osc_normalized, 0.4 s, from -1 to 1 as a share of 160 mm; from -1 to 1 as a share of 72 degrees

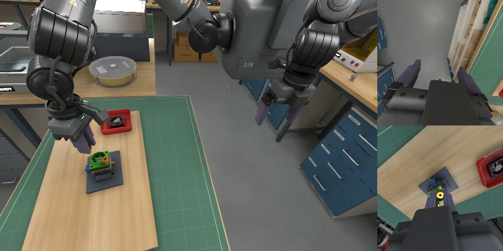R 321 -604 118, 0 0 -100, -97 23 0, 19. L 315 -58 181, 0 0 -100, 0 -100 0, 94. Base. Camera 665 -399 520, -70 15 -70, 15 99 7

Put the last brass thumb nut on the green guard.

[0.004, 0.000, -0.008, 0.000, 0.002, 0.012, 1.00, 0.000, 0.000, 0.000, 0.000, 0.000, 0.000, -1.00, 0.000, 0.000, 0.000]
